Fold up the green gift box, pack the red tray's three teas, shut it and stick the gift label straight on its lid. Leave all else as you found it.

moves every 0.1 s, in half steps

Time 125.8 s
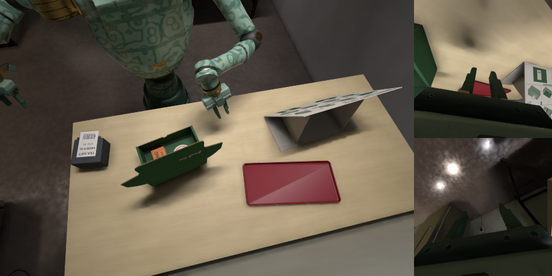C568 R289694369495597476599503488070e327620441 L523685353538589473586478547030e549648422

Re528556501
Re530560496
R500500500500500500500e527552493
Re517532494
hold
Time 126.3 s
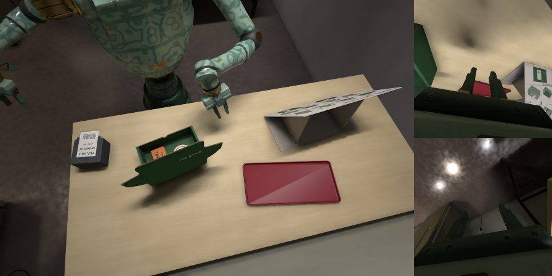C568 R288694369495597476599502488070e333633440 L523685353538589473586478547030e549648422

hold
R536494475499486504500e515526495 L501492489499512503500
R573486448498472507500e520532495 L502486480496522506500
R594480430497466510500e507520489 L502482474496526506500
R601476425497466510497e496510482 L501480472496528506503
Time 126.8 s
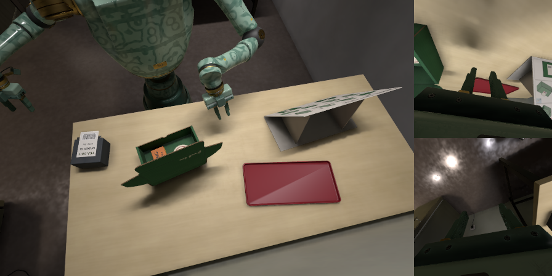C568 R301692360494596474600507504070e336638439 L524683350531589467592481535030e552646423

R603478423497466510500e488510472 L501478472496528506500
R604478422496466508500e481510462 L504478473496526506500
R605478424496466508500e476510449 L504480475496526508500
R605478424496466508500e472508438 L504476473496528508500
R604478422496466508500e469506422 L504476475496528506500
